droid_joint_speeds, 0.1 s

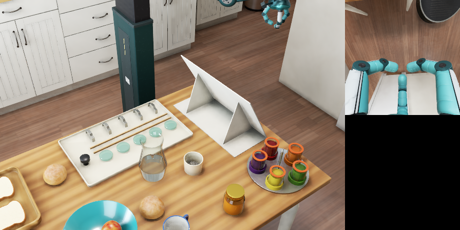R joints 52 64 67 -41 -111 -131, 369 -487 315, 0 0 -100, 56 83 0, 21, tips 0 -19 137, 16 9 137, -16 9 136. Torso joints 633. Base. Camera -905 -1600 1155, 41 64 -65, 84 -54 0

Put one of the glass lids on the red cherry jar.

[0.00, 0.00, 0.01, 0.00, 0.00, 0.00, 0.86, 0.000, 0.000, 0.000, 0.000, 0.000, 0.000, 0.000, 0.000, 0.000, 0.000, -0.188, -0.003, 0.42]
